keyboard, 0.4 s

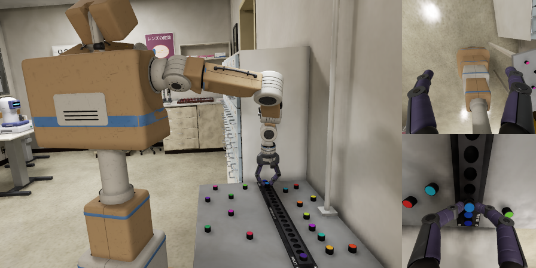R 257 484 1097, 1 99 14, -100 0 3, 15, tips 0 -15 146, 0 17 146. L -279 193 1359, 0 100 0, 96 0 -29, 126, tips 0 75 146, 0 -74 147. Base. Camera 523, -1 22 97, 100 6 0

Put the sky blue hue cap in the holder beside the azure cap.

R> f4 w1 x15
